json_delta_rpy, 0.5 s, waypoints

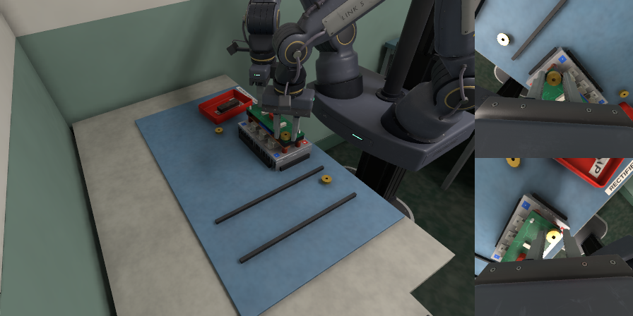R 387 -138 109, -1 0 -100, -76 -65 1, 31. L 435 29 108, 0 0 -100, 65 -76 0, 31. Base. Camera 804 458 551, -34 -65 -68, -85 52 -6

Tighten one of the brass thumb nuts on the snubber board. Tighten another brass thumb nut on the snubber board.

{"right": {"position": {"x": 0.0, "y": 0.0, "z": -0.1}, "rotation": {"roll": 0.3, "pitch": -0.3, "yaw": 62.6}}, "left": {"position": {"x": 0.1, "y": -0.4, "z": 0.0}, "rotation": {"roll": 0.0, "pitch": 0.0, "yaw": 62.3}}, "base": {"forward": 0.0, "left": -0.1, "turn_left": 0.0}}
